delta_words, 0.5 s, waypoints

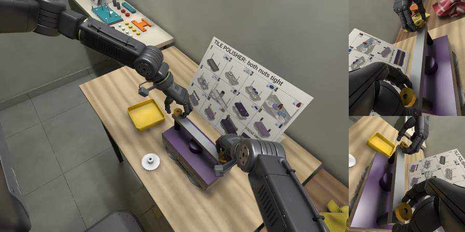R 146 552 283, 4 100 -1, -19 2 98, 37, tips 13 15 104, 20 65 105, 5 64 105, -8 34 53, -18 33 48. L 10 554 450, -7 100 -2, -97 -6 24, 38, tips 13 -14 104, 20 -64 106, 5 -65 106, -8 -33 53, -18 -33 48. Base. Camera 724, 0 79 62, 100 0 0

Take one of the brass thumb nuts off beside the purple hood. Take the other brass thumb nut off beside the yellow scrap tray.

R left 1 up 3 away 3 tipaway 4 cw 63 close 1t500500500i500499500m500500500r500500503l500500501 L right 3 up 4 away 4 tipnear 4 cw 64 tipright 3 close 1t500501500i500500500m501501500r500500501l501500502 B500500500
